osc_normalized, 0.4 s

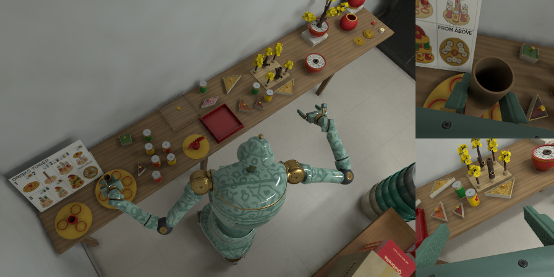R 485 -460 316, 83 14 -54, 16 -99 0, 110. L 222 750 192, 75 32 -58, 40 -92 0, 39. Base. Camera -382 319 1942, 41 -9 -91, -13 -99 4

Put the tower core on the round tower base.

[0.000, 0.000, 0.000, 0.000, 0.000, 0.000, -1.00, -0.003, 0.002, -0.017, 0.000, 0.000, 0.000, 0.35, 0.000, 0.000, 0.000]
